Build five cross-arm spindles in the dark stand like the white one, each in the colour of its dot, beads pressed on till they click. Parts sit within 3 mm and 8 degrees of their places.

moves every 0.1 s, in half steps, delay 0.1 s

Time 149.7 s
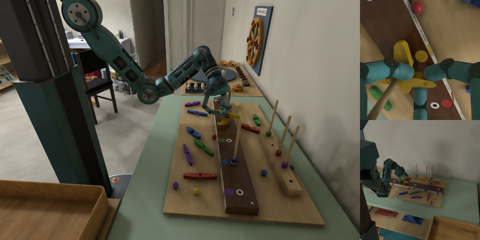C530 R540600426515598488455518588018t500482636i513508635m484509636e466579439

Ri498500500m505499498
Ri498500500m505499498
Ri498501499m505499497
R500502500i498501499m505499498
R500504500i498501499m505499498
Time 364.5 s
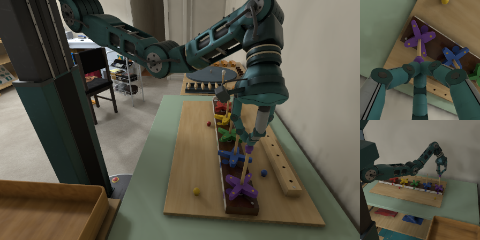C530 R539564337500600500506500600000t500493653i506504654m494504654e489534388

R502500500
R507492507500496500500t500505496i492496494m508496494
R517488515502490500500t500495499i503501498m497501498
R535504530502478500500t500488500i510506499m490506499
R547530539502468498500i510506500m490506500
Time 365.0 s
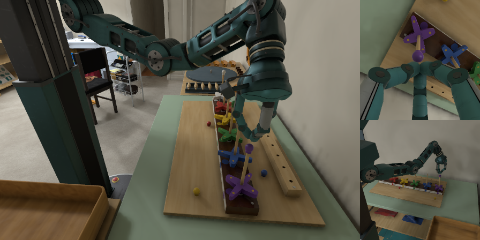C530 R541563339501600500502500600001t500491652i507504652m493504652e490533388

R550546543502464498500
R547548539501464496500
R545548538503464495500
R540550535503464495500
R537554531503464495500
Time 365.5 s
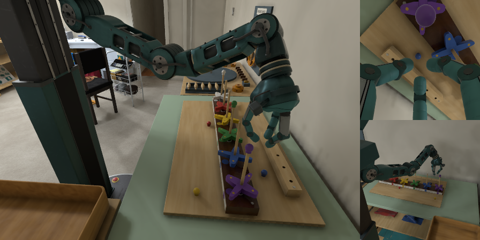C530 R553575349502600503470498595022t500481653i517510653m483510653e491537394

R535560530501464494500
R532566528501464494500
R530572525501464494500
R522578520503466493500
R517580515503470495500
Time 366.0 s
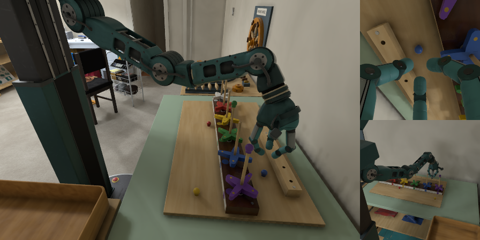C530 R562591357505600505440499580022t500481653i517510653m483510653e490543397

R510570508501478496500
R505552503499486496500
R500530500
R500510500
hold
